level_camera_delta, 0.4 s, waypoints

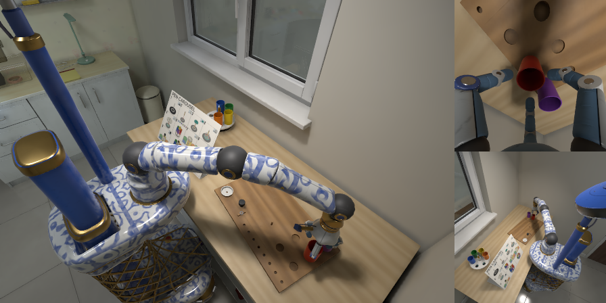R 320 828 364, 1 100 0, 57 -1 82, 63, tips 0 -39 142, 34 20 141, -34 20 141. Base. Camera 1675, 0 70 71, 100 0 0

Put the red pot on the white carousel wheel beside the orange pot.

R499523500500504500499t500500500i500500500m500500500 B500500500
